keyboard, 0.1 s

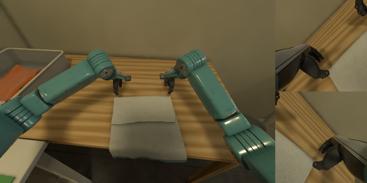R 152 414 429, 0 100 -5, -3 5 100, 42, tips 15 18 125, 21 75 125, 4 75 125. L -95 413 420, -1 100 -5, -6 -5 -100, 42, tips 15 -18 124, 21 -75 125, 4 -75 125. Base. Head 6 46. Camera 495, 0 72 70, 100 0 0

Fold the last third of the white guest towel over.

R> a1 f8 s1 k1 L> d1 f7 s1 k1 x1
